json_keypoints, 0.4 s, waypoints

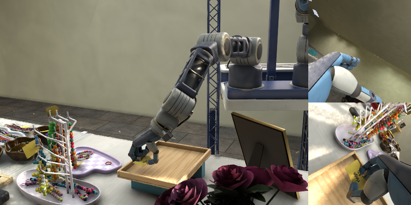R 799 -499 94, 0 0 -100, -17 -98 0, 14, tips 14 20 90, 14 55 92, 5 37 61, -9 34 54. L 667 -73 581, 53 -84 15, -77 -54 -34, 81, tips 13 10 103, 18 -89 104, 3 -89 105, -11 -90 102. Camera 1799 -338 583, -95 -12 -28, -11 99 -4
{"right": {"points": [799.3, -499.2, 214.4, 802.2, -482.4, 94.4, 796.3, -515.5, 94.3], "thumb": [14.2, 19.9, 90.4], "index": [14.3, 55.4, 92.3], "middle": [5.3, 36.8, 60.7], "ring": [-8.6, 34.2, 54.1]}, "left": {"points": [603.8, 27.2, 563.1, 628.6, -100.6, 563.8, 705.9, -45.8, 597.6], "thumb": [12.6, 10.3, 103.3], "index": [17.8, -89.0, 104.3], "middle": [3.3, -89.5, 105.3], "ring": [-10.6, -90.1, 102.1]}}

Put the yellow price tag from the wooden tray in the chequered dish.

{"right": {"points": [793.5, -506.9, 221.0, 796.3, -491.3, 101.1, 790.8, -521.9, 101.0], "thumb": [13.7, 21.4, 89.9], "index": [14.7, 52.8, 91.3], "middle": [5.3, 36.9, 60.9], "ring": [-8.6, 34.2, 54.2]}, "left": {"points": [603.9, 27.4, 563.1, 628.7, -100.4, 563.9, 706.0, -45.6, 597.7]}}
